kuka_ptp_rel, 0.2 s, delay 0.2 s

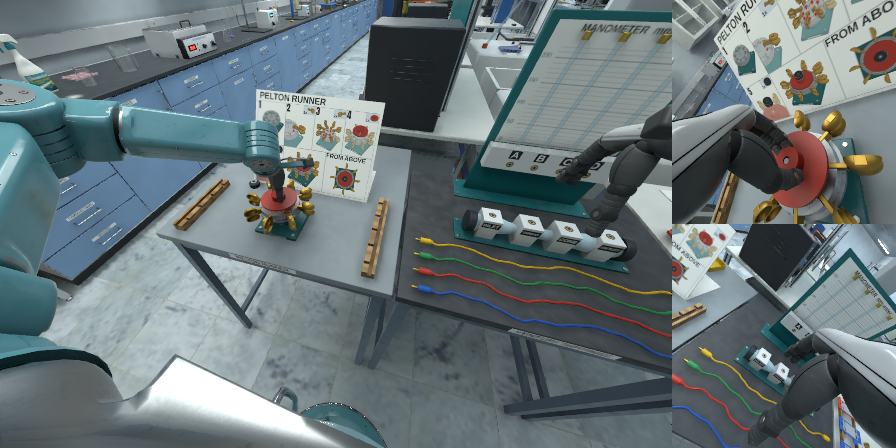R joints 104 53 -73 117 72 -92 61, 497 -222 1147, 0 0 -100, 100 0 0, 96, tips 15 -12 123, 21 106 124, 4 106 125. L joints 109 53 -117 105 54 -74 98, 547 338 962, -1 1 -100, -79 -61 0, 28, tips 15 -25 124, 21 -68 125, 4 -69 125. Torso joints 313. Base. Camera 141 27 1368, 64 23 -74, 34 -94 0

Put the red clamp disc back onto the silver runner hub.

L: PTP_REL {A1 -0.48, A2 -0.10, A3 -0.06, A4 -0.20, A5 -0.39, A6 0.29, A7 0.25}
L: GRIP(13.7)
